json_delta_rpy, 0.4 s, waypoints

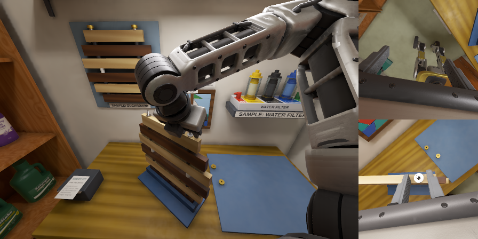R 356 -235 374, 28 -53 -80, -89 -46 0, 33. L 330 219 446, 0 0 -100, 0 -100 0, 110. Base. Head -32 29. Camera 117 -48 579, 74 -47 -48, -53 -85 0

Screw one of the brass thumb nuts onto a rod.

{"right": {"position": {"x": 0.0, "y": -0.1, "z": 11.9}}, "left": {"position": {"x": -0.1, "y": 0.3, "z": 0.0}}}
